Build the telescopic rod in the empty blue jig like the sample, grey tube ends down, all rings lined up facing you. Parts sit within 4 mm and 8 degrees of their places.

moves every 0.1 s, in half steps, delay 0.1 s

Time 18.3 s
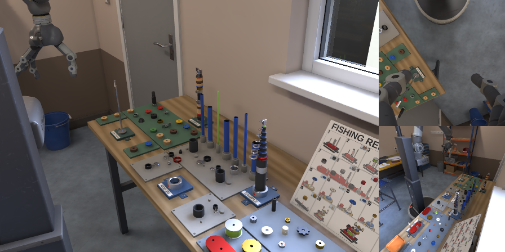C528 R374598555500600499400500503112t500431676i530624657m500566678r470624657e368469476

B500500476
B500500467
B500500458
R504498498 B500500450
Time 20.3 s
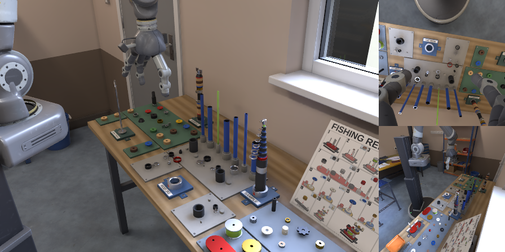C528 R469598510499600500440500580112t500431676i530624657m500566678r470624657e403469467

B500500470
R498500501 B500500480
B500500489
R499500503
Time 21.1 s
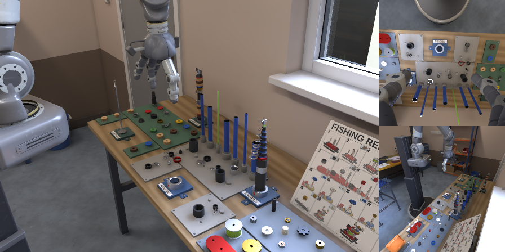C528 R477598501500600500449500586112t500431676i530624657m500566678r470624657e406469465

R542528505t500512500m500488500
R566552509m500488500
R580572511503500501500t500508500m500488500
R587584510t500505500m500488500
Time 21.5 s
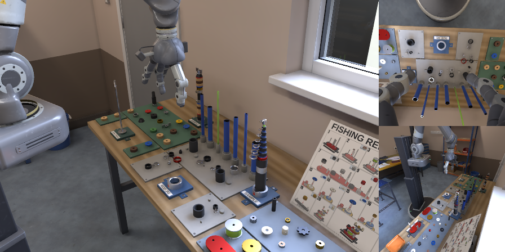C528 R485604502499600500449500586092t500440676i530624657m500556678r470624657e415473471

R588588509t500505500m500488500
R584594509502498499500t500507500m500488500
R579598507504498498500t500509500m500488500
R570604507t500512500m500495500
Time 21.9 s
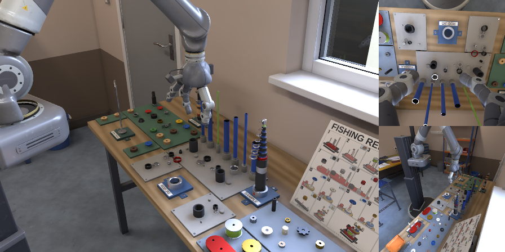C528 R504624504498600500449498586072t500446676i530624657m500542678r470624657e436487482

R560610505504500498500t500512500m500495500
R549614506t500512500e570586518
R537616504504500498500t500503500i500499501m500492499r500499501e563588517
R524612504t500514497i500495504m500476493r500495504
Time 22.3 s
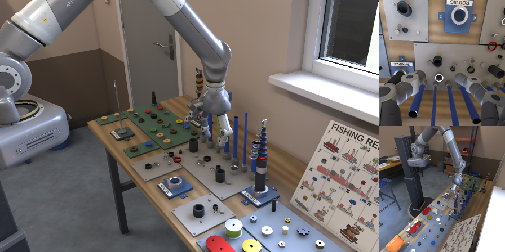C528 R517648505497600502449497586052t500459676i530624657m500534678r470624657e454506487

R514600502t500503499i500501500m500497499r500501500
R507574501t500502500m500508502
R503548501
R500522500
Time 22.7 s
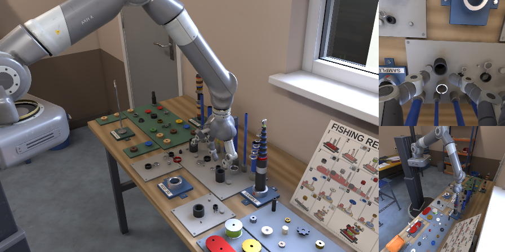C528 R521670506497600503449496586037t500465675i530624657m500526677r470624657e464522489

hold
hold
hold
R500500500
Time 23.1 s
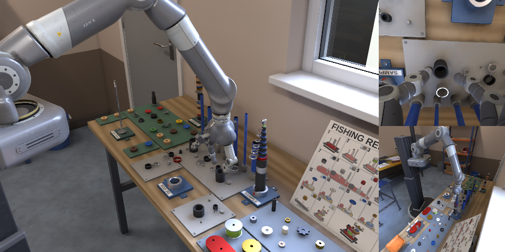C528 R521672506498600503449496586045t500464676i530625656m500533678r470625656e465524489

R500508500
R501520502502498499500
R501526502
R500526500
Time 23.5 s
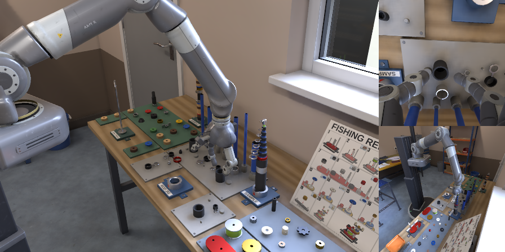C528 R521675506498600504448496585045t500464676i530625656m500533678r470625656e466526489

R500520500t500508500m500491500
R500512500t500511500m500489500
R500506500t500501500m500498499
Rt500502500i500496504m500496499r500496504
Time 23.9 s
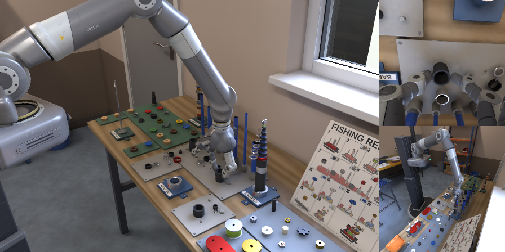C528 R521679506498600504448496585032t500471676i530625657m500526678r470625657e467529489

Ri500494505r500494505
Rt500503499i500494505r500494505
Ri500496503r500496503
Ri500495504r500495504
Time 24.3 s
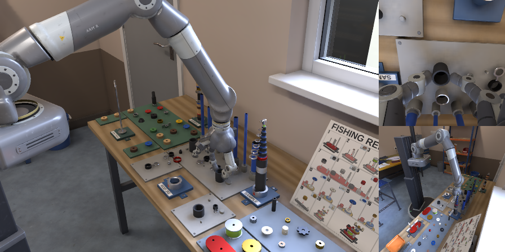C528 R521679506498600504448496585031t500470676i530619662m500525678r470619662e467529489

Rt500502500i500495504m500497499r500495504
hold
hold
R490482498
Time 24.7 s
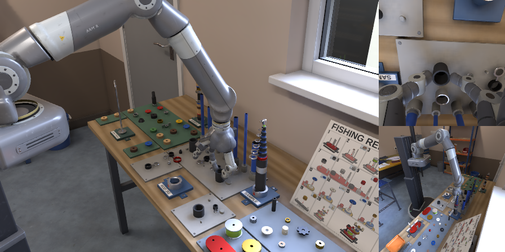C528 R521679506498600504448496585030t500471676i530614666m500524678r470614666e467529489

R476466496
R441462492
R407468486
R389472484e459434502
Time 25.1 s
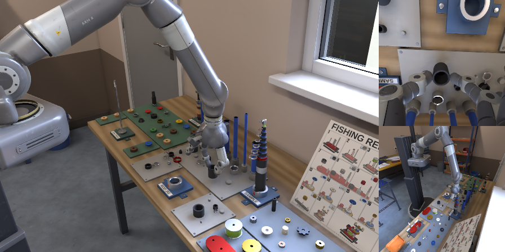C528 R509672504499600504448496585030t500471676i530614666m500524678r470614666e462517488

R387476485
R394484486
R407492486
R435504489
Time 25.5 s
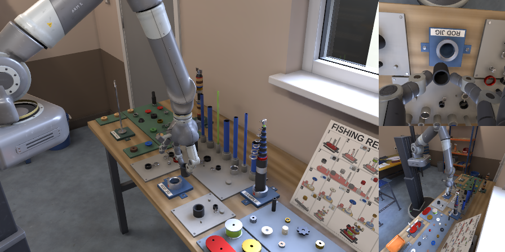C528 R488668501499600504448496585030t500471676i530614666m500524677r470614666e456508487

R462512494
R484510499
R496502500
hold
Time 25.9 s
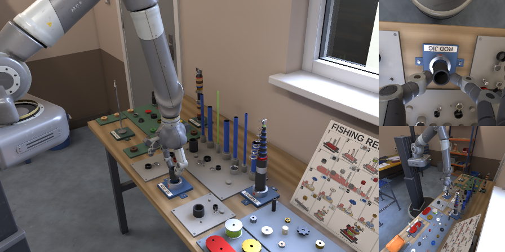C528 R480670500498600504448496585030t500471676i530614666m500524677r470614666e455506487

hold
R502506499500500504500
R504512498498500505500
R504512498
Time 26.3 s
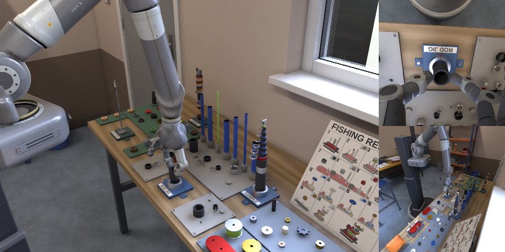C528 R480671500496600504448495585030t500471676i530614666m500524677r470614666e455507486

R500508500
R498506501
R500508500
R500510500
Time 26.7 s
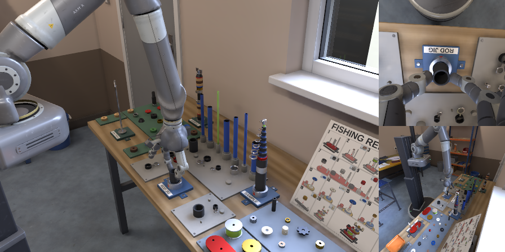C528 R481673500496600503448495585030t500471676i530614666m500524677r470614666e456509487

R500508500
R500504500
hold
hold
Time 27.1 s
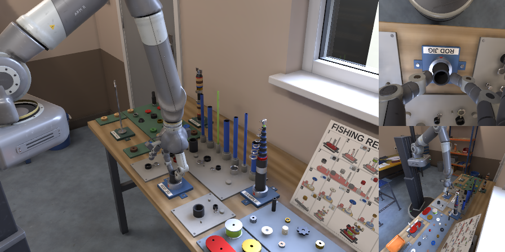C528 R481674500496600503448495585030t500471676i530614666m500524677r470614666e457510488

R500514500
R500524500501500502500
R500522500
R500514500
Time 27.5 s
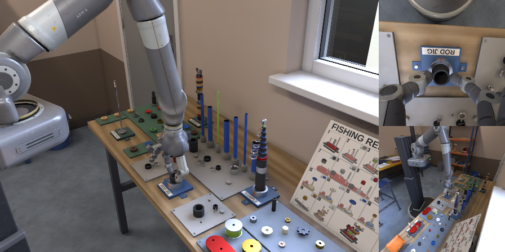C528 R481677500495600503448495585030t500471676i530614666m500524677r470614666e459513487

R500504500t500501500m500499500
Rt500499500m500501500
Rt500497500m500503500
Rt500496500m500504500
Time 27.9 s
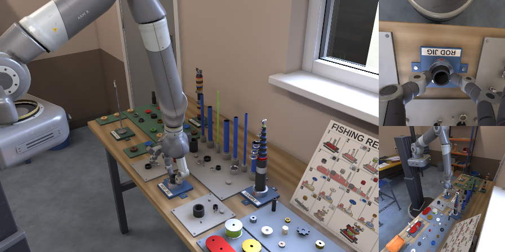C528 R481679500495600503448495585032t500470676i530614666m500525677r470614666e460514487

Rt500495500m500505500
Ri500505496m500506500r500505496
Ri500508494r500508494
R500494500t500501500i500510492m500500501r500510492
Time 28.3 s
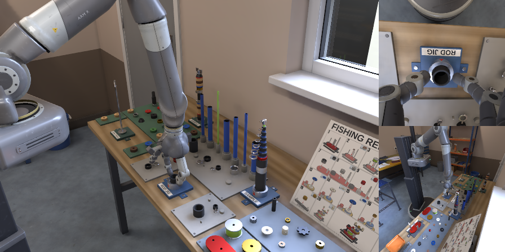C528 R481679500495600503448495585042t500466676i530616664m500531678r470616664e460514487

R500472500t500503500i500503497m500495500r500503497
R500444500498504501500i500503497m500497500r500503497
R506416499498516501500t500503499i500501499m500497499r500501499
R516398501500526500500t500501500i500503498m500501500r500503498e437426497
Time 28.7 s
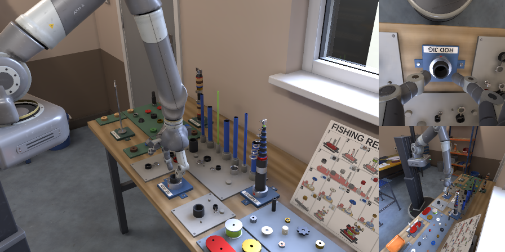C528 R481670500495600503450495587037t500468676i530623658m500529678r470623658e457509487

R529394502500532500500e433432498
R544398504500538500500e440446499
R559406508500540500500
R570416509498542501500
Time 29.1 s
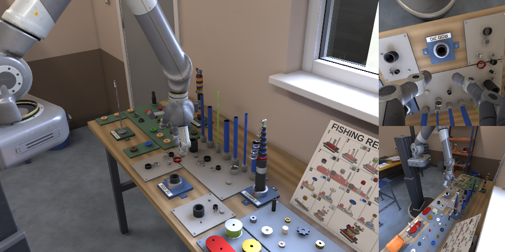C528 R489647501497600505474494597037t500469676i530623658m500529678r470623658e443494486

R581426508498544501500i500502498r500502498
R588436509500544500500
R593446509500544500500
R596454508499546498500
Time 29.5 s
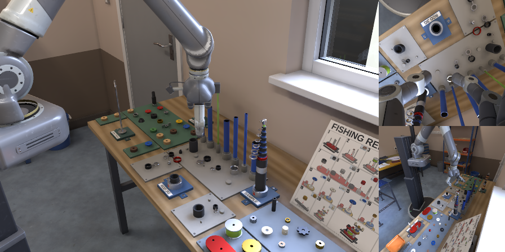C528 R509629503499600506512495599037t500469676i530623659m500529678r470623659e440492488

R600462510499544498500
R603470511499544498500
R606484510499544498500
R606502510499542498500
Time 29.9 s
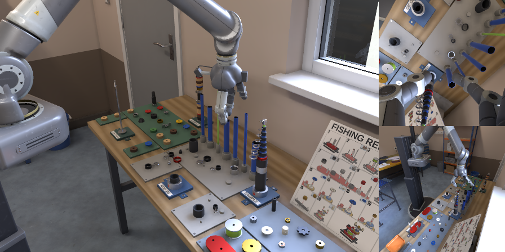C528 R532623505501600504545496589037t500469676i530623659m500529678r470623659e448502492

R599532509501538497500e559586521
R584560509501536497500
R558580506501532497500
R532586503501526497500
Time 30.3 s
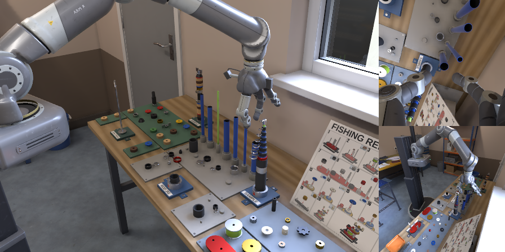C528 R550632507502600503566496575037t500469676i530623659m500529678r470623659e458518496

R513570500501518497500
R503546501501510497500
R500522500501504497500
hold
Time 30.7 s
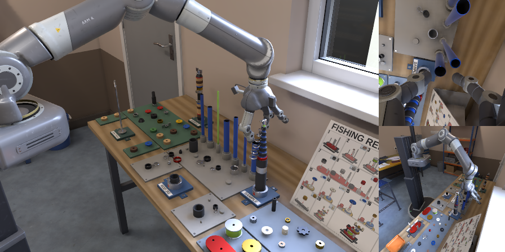C528 R552645507503600503575496566037t500469676i530623659m500529678r470623659e463530497

hold
hold
R498514501
R497528499
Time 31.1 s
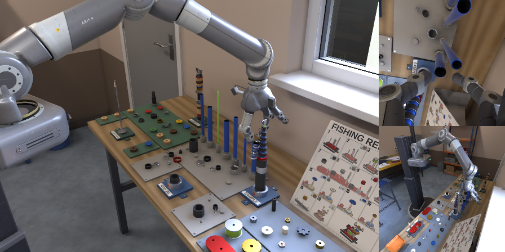C528 R553645507504600503575495566037t500469676i530623659m500529678r470623659e463530497

R499532498
R500528500t500504500i500502498m500496500r500502498
R500518500t500505500
R500510500t500505500m500496500
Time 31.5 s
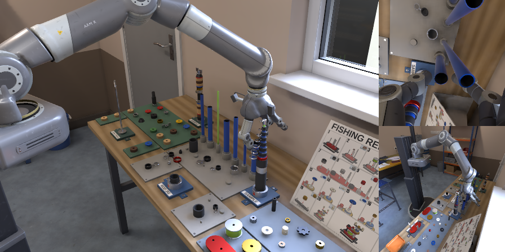C528 R552652507503600503575495566034t500470676i530622659m500528678r470622659e464533497

Rt500505500m500496500
Rt500505500m500496500
Rt500505500m500496500
Rt500505500m500496500
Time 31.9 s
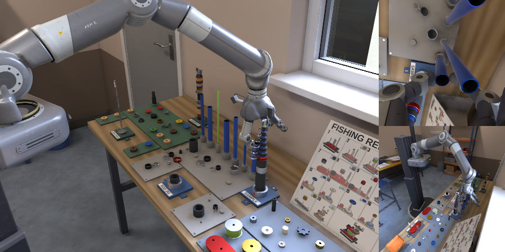C528 R552653507504600503575495566024t500476676i530622660m500523678r470622660e465534497

Rt500502499m500496499r500502498
Rt500504498i500499500m500491497r500499500
Rt500508496i500495504m500485494r500495504
Ri500493506r500493505
R500496500t500509497i500494504m500486495r500494504
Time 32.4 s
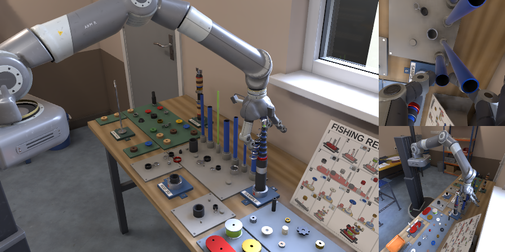C528 R552653507504600503575495566020t500478675i530616665m500521677r470615665e465534497

R500476500i500495503r500496502
R497452499i500495503
R496432500i500492505r500502498
R488420499i500492505
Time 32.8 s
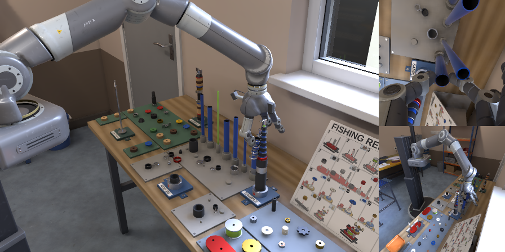C528 R552647507504600504575495566020t500478675i530609669m500521677r470604672e463530497

R461414496e452424507
R426416493e431406513
R396438491500506500500i500497501
R382468489498516501500
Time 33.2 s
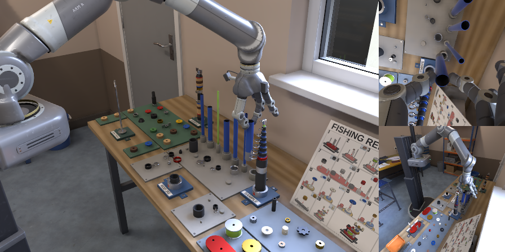C528 R544629506504600504575494566020t500478675i530602673m500521677r470602674e453514498

R382490489499526503500i500497501
R385502490499536503500i500496502
R387508489499542503500
R387512491499542503500i500496501r500506496
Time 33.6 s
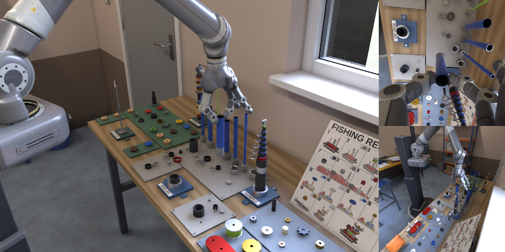C528 R518625504505600503586494550020t500478675i530598675m500521677r470602674e435497499

R389518490499542503500e432474519
R393524488499542503500e436482519
R403532491498536501500e450488515
R417538493498530501500
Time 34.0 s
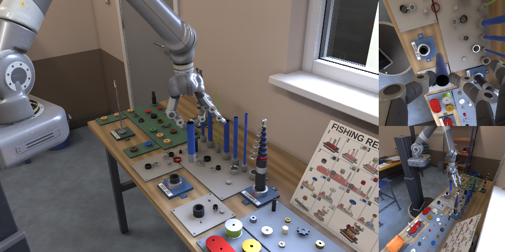C528 R493629501506600502598494520020t500478675i530594676m500521677r470603673e420490502

R446540494499522503500
R474536497499512503500
R493522499
hold
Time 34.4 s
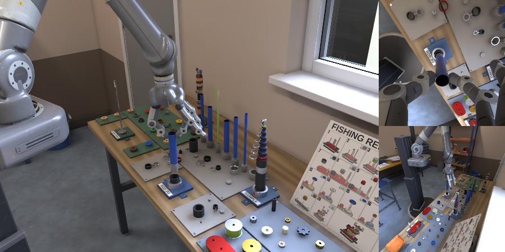C528 R481638500505600500600495502020t500478675i530594676m500521677r470603673e416491506

R498500501
hold
hold
R502508499
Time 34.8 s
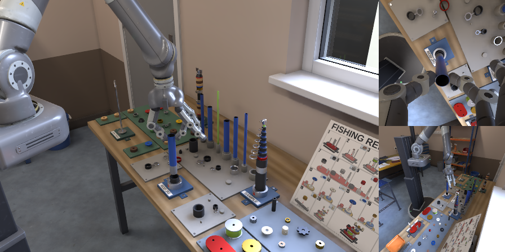C528 R480638500505600500600495503020t500478675i530594676m500521677r470603673e417491506

R501516497
R501514497
R499510498
R500506500
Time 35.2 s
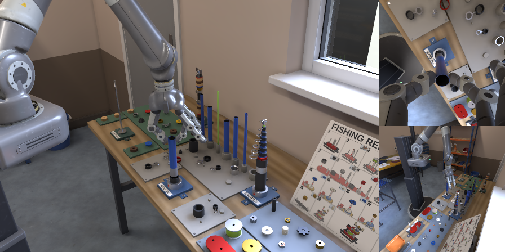C528 R481641500505600500600495503020t500478675i530594676m500521677r470603673e418493506

R500506500
R500508500
R500510500
hold
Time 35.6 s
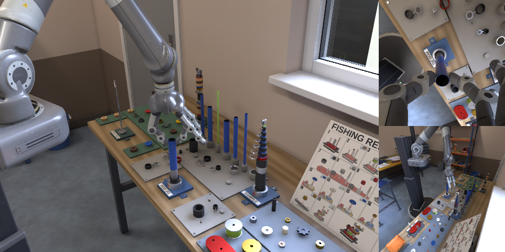C528 R481643500505600500600495503020t500478675i530594676m500521677r470603673e420493507

hold
hold
R497500499501500497500
R496500500
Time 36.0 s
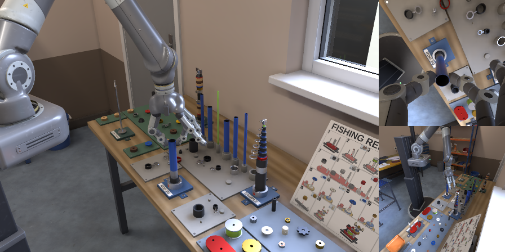C528 R481643500505600500600495503020t500478675i530594676m500521677r470603673e420493506

R497502499499500498500
R500508500
R500526500
R500542500
